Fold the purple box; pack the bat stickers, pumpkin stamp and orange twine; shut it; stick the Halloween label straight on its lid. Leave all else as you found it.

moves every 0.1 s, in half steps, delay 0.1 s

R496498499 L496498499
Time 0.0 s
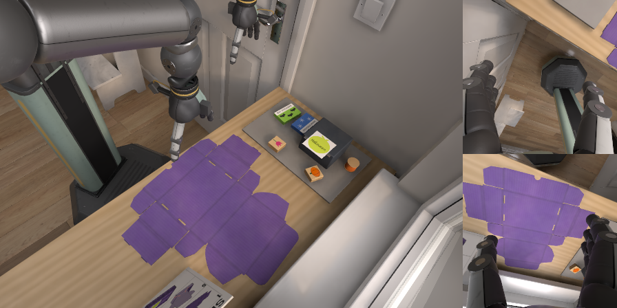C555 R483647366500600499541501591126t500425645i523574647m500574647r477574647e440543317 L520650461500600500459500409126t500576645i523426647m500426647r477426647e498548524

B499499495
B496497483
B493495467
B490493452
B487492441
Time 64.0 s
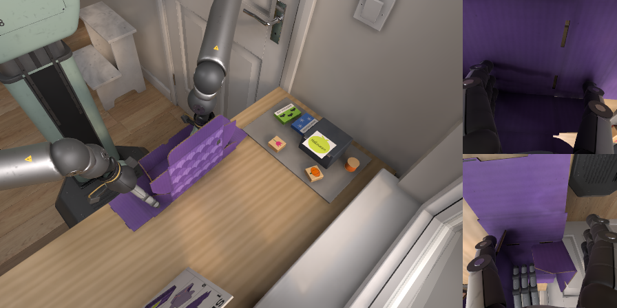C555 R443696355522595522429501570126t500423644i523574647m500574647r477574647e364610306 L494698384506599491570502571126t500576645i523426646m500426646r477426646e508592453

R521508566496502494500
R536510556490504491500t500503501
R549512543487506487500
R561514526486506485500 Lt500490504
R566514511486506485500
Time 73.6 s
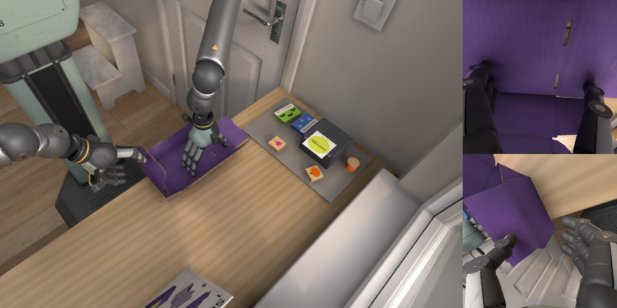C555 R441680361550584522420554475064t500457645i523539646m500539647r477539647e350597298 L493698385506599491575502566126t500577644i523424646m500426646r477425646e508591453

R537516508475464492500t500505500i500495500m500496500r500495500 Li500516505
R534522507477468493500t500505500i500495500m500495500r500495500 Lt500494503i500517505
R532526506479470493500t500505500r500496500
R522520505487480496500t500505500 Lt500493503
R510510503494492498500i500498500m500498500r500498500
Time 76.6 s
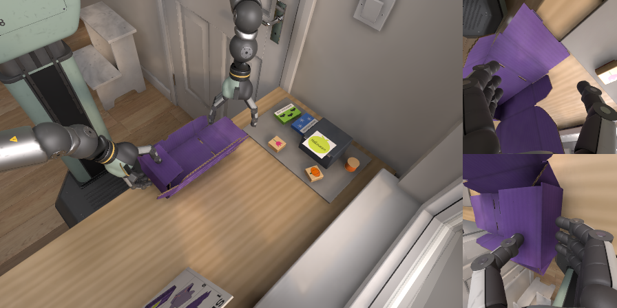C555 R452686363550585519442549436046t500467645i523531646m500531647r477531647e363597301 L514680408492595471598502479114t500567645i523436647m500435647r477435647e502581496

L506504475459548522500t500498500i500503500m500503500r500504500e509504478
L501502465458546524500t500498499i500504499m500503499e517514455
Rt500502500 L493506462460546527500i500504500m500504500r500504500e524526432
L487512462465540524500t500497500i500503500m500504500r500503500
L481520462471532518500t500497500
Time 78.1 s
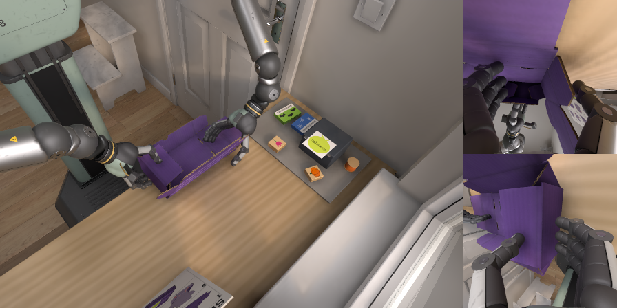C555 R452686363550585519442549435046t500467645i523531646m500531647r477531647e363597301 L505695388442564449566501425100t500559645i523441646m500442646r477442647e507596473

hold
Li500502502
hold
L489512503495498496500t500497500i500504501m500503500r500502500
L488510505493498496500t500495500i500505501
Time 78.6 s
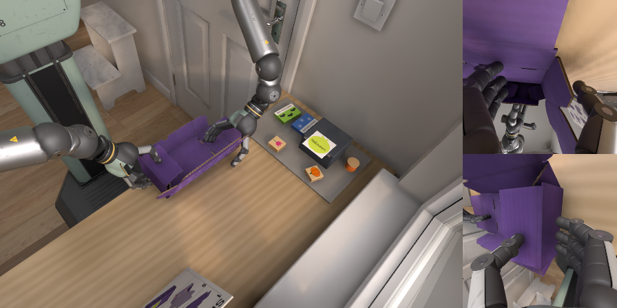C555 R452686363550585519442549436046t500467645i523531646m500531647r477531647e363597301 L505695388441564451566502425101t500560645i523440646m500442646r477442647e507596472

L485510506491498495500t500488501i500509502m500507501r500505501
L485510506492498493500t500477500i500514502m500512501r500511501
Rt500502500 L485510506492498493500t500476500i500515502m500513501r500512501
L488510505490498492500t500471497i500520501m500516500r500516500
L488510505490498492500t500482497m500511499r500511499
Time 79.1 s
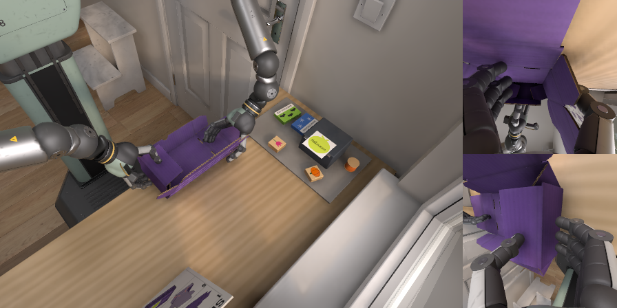C555 R452686363550585519442549436046t500467645i523531646m500531647r477531647e363597301 L503694389443565450566499425072t500542646i523446645m500453647r477451648e507595475

L488510505490498492500t500486497i500518501m500508499r500508499
L488510505t500492498i500516501m500502500r500502499
L488512505489498494500t500485496i500527500m500512499r500512498
Rt500499501 L487510506490498492500t500487497i500524500m500510499r500510499
L485512506490500492500t500495499i500518501m500503500r500503500
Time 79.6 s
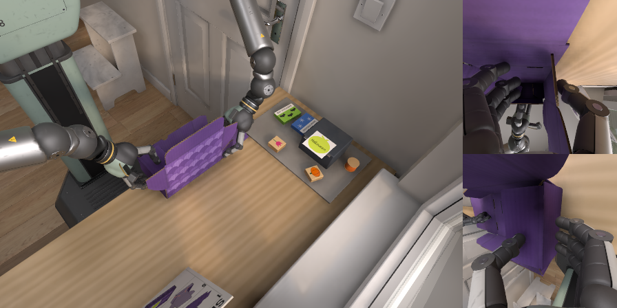C555 R451686362550584519442549436044t500469644i523531646m500531647r477531647e363597301 L502694390445564447566494425051t500533645i523450645m500465647r477464646e506595479

L485512506488500492500t500502499i500513501m500495500r500495500
Rt500499501 L485512506488500492500t500509500i500506501m500488501r500489501
Rt500499500 L488512505488500492500t500508500i500505502
Rt500498500 Lt500506500i500505502m500493500
Li500505503
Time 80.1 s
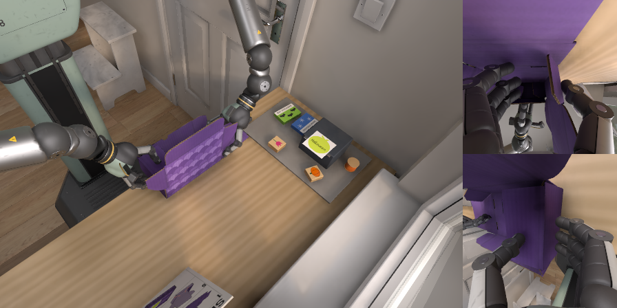C555 R451686363550585519442549435045t500468645i523531646m500531647r477531647e363597301 L501693392447564444566490426062t500542645i523456645m500462647r477462647e505595483

Li500505503
L494514498495500496500
Lt500499500i500505503
Lt500498500i500503502m500501500r500501500
Lt500494500i500504501m500503500r500503500
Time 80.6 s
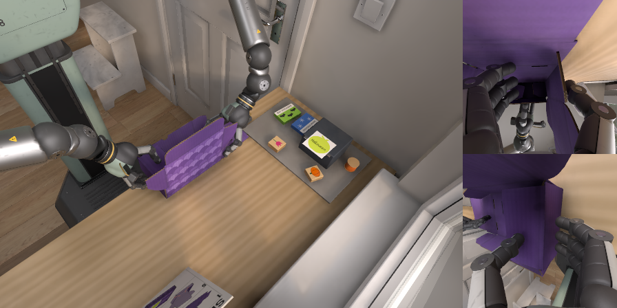C555 R451686363550585519442549435046t500467645i523531646m500531647r477531647e363597301 L501693392447564444566489425068t500545645i523457646m500459646r477460647e505594483

Rr500499500 L494512498
R499502504503500497500t500505499i500498499m500497499r500497499 L497506497496498499500t500497500i500502501m500500501r500500499
R499502508504498495500t500512498i500494499m500493499r500493499 L499500497t500501500i500499501m500495500r500495500
R497502510504496495500t500522493i500488497m500488497r500488497 L499494497498500499500t500505500i500497501m500492500r500492500
R495502509t500531488i500484496m500484496r500484496 L500490500t500503500i500500501m500496500r500495500
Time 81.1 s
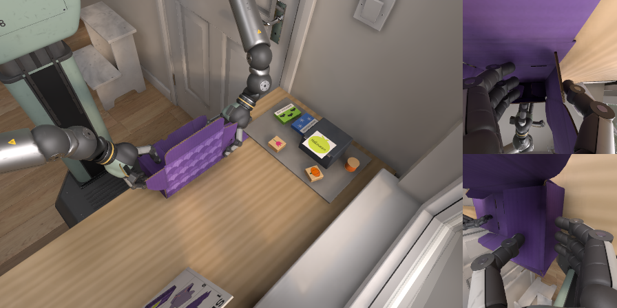C555 R452686363551583521443551436042t500469644i523529646m500529646r477528646e362598301 L501693392447564444566489425066t500543645i523456646m500460647r477461646e505594483

Rt500525491i500487498m500487497 L502486501500500500500t500505500i500497500m500495500r500495500
R494504504500500500500t500492503i500505502m500505502r500504501 L503484505t500502500i500499500m500498500r500498500
Rt500484506i500509504m500508503r500508503 L508484509501498503500t500505500i500495500m500495500r500495500
Rt500480507i500510503m500510503r500510503 L510484514t500503500i500498500m500498500r500497500
Rt500483505i500504501m500504501r500504501 L510484516502500501500t500505500i500495500m500495500r500495500
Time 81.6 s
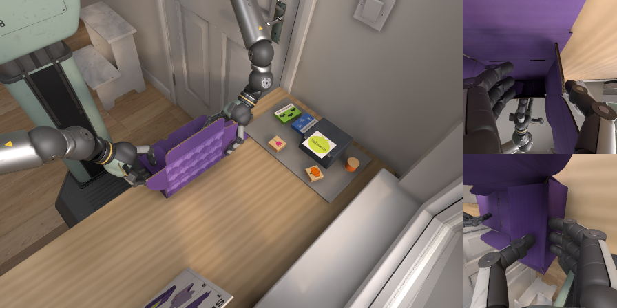C555 R451685364553582523445553436025t500480642i523524646m500524646r477523646e360598301 L502690393447564444566491426077t500548645i523454647m500453647r477454647e505593484

Rt500488503 L508484515502502501500t500502500i500498500m500498500r500498500
Rt500493501i500498499m500499499r500498499 L508484513501500503500t500505500i500495500m500495500r500495500
Rt500497500m500499499 L508486515501500503500t500502500i500498500m500498500r500498500
Rt500500499 L508486515t500505500i500495500m500495500r500495500
Rt500502499 L510486516502500501500t500502500i500499500m500499500r500499500
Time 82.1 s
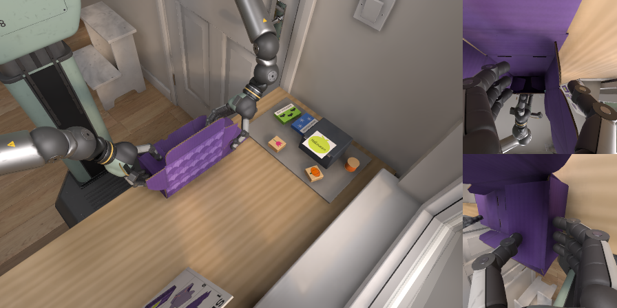C555 R452686364552582523445553436046t500464647i523527647m500527647r477527647e361599301 L505686397446564445566493426087t500553645i523448647m500448647r477448647e505591487

Rt500504499 L510484514504500501500t500505500i500496500m500496500r500496500
Rt500505499 L508484513t500502500i500498500m500498500r500499500
Rt500506499 L508486513501500503500t500505500i500495500m500495500r500495500
Rt500508498i500497500m500497500r500497500 L508486515501500503500t500502500i500498500m500498500r500498500
L505490512502500501500t500505500i500495500m500495500r500495500
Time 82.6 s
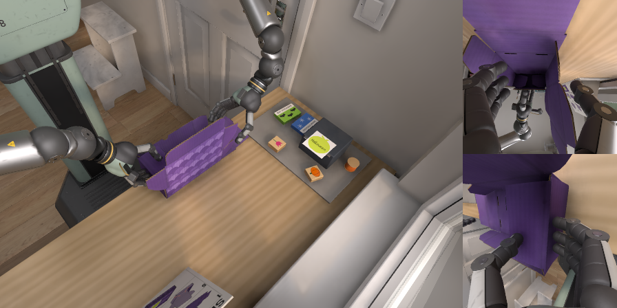C555 R452686365552582523445553436044t500466646i523527647m500527646r477527646e361599301 L509682401445564446567495426094t500557645i523444647m500444647r477445647e505588488

Ri500497499 L501494511502500501500t500502500i500498500m500498500r500498500
Rt500506498i500496499m500497499r500497499 L499498508t500505500i500495500m500495500r500495500
Rt500506499 L500500506502500501500t500503499i500498499m500498499r500498499
L498504506t500506499i500495499m500495499r500495499
Rm500498500 L496504505t500503500i500498500m500498500r500498500
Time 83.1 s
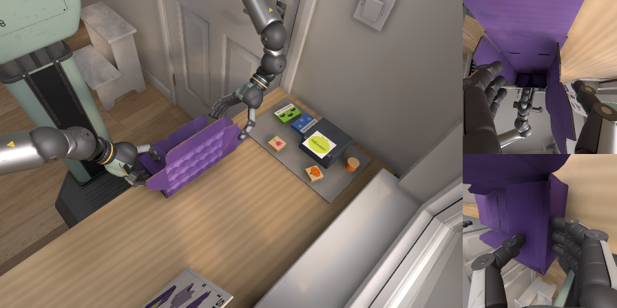C555 R452686364552582523444553436038t500469644i523525646m500525646r477525646e361599301 L510681403444564447567497426104t500561645i523439647m500439647r477439647e504588489

Rr500498500 L494504506502500501500t500506500i500495500m500495500r500495500
L494504506t500501500i500499500m500499500r500499500
L496506507t500504500i500497500m500497500r500497500
L496504505501500503500t500501500i500499500m500499500r500499500
Rr500497500 L496504505t500505500i500495500m500495500r500495500
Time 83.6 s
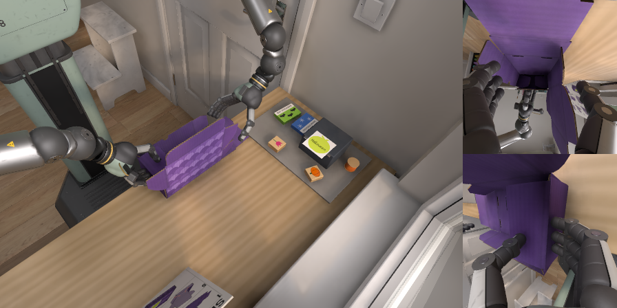C555 R451686364552582523444553436037t500470644i523524646m500525646r477525646e361599301 L509683405444564448567498425113t500566645i523435647m500435647r477436647e504588489

L494504504t500501500i500499500m500499500r500499500
L494504506t500504500i500496500m500496500r500496500
Rm500498500 L494504504t500502500i500499500m500499500r500499500
L494506504502500501500t500505500i500496500m500496500r500495500
Rt500503500i500498500m500499500r500499500 L495506503t500502500i500499500m500499500r500499500
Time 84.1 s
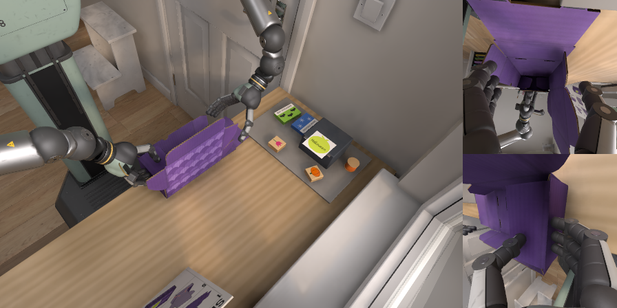C555 R451686364552582523444553436036t500470644i523524646m500524646r477524647e361599301 L508685406443564448567499425123t500571645i523430647m500430647r477431646e504589489

Rt500502500i500499500 L493508502t500504500i500496500m500496500r500496500
Rt500501500 L492508499t500501500i500499500m500499500r500499500
L490510499t500504499i500496499m500496499r500496499
Rm500500499 L488512498t500501500i500499500m500499500r500499500
Rt500501500m500501500r500500499 L487512500t500505498i500495498m500495498r500495498
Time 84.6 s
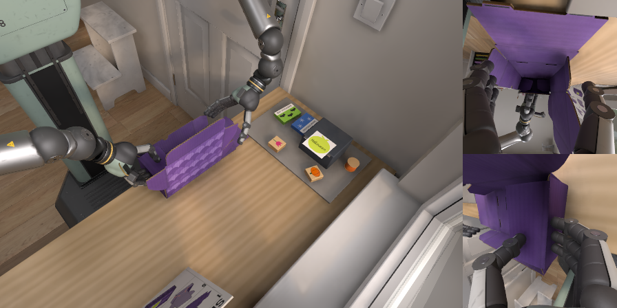C555 R451686364552582523444553436037t500470645i523524646m500524647r477524647e361599301 L507687407443564449567500425126t500575645i523427647m500427646r477427646e504590489

L490510499t500501500i500499500m500499500r500499500
L490512499t500504498i500496498m500496498r500496498
Rt500502500m500499500r500499500 L490510499t500507496i500494496m500494496r500494496
Rt500503500i500498500m500498500 Lt500510494i500490494m500490494r500490494
Lt500512492i500488492m500486490r500488492
